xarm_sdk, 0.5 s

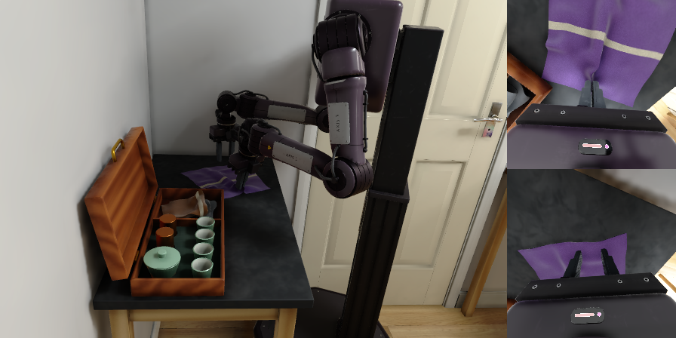R 458 -100 43, 0 0 -100, -70 -71 0, 36. L 340 62 30, 21 -12 -97, -50 -87 0, 3. Base. Camera -9 1132 600, 25 -87 -41, -95 -30 6
right.set_servo_cartesian([457.9, -100.3, 43.4, -180.0, 0.1, -44.5])
right.set_gripper_position(277)
left.set_servo_cartesian([339.7, 62.4, 29.6, 180.0, -13.7, -30.0])
left.set_gripper_position(20)
base.move(0.0, 0.0, 0.0)

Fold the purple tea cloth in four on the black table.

right.set_servo_cartesian([483.1, -69.3, 40.8, -180.1, 0.0, -48.2])
left.set_servo_cartesian([339.7, 62.4, 29.5, 180.0, -13.7, -30.0])
left.set_gripper_position(30)
base.move(0.1, 0.0, 0.0)
